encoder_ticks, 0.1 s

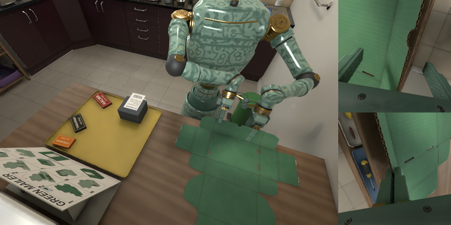R joints 92 6 -107 106 84 -115 69, 475 -3 57, 56 -16 -81, 78 -21 58, 3. L joints 62 37 -64 108 80 -98 -15, 523 131 44, 32 -18 -93, -90 25 -36, 100. Torso joints 280. Base. Camera 980 -232 702, -64 -4 -77, -8 100 2
3090,2117,833,3249,3007,739,2831,3,2754,2464,1316,3272,2959,938,1880,100,280,0,0,2048

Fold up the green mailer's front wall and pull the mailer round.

3087,2143,872,3230,3037,786,2751,0,2698,2505,1344,3337,2828,1040,1849,98,279,0,0,2048
